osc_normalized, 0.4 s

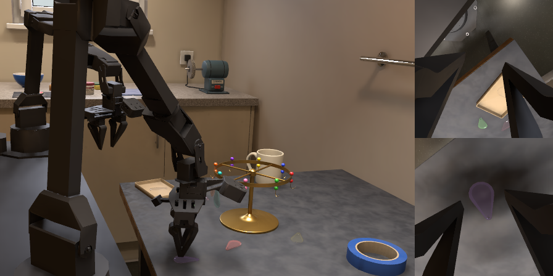R 298 -302 30, -1 0 -100, 36 93 0, 42. L 237 125 129, -3 7 -100, 87 49 1, 38. Camera 11 -1043 436, 39 89 -23, 92 -40 5

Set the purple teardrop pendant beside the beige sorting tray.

[-0.006, -0.008, -0.055, 0.003, 0.002, -0.002, -0.28, 0.000, 0.000, 0.000, 0.000, 0.000, 0.000, -0.17]
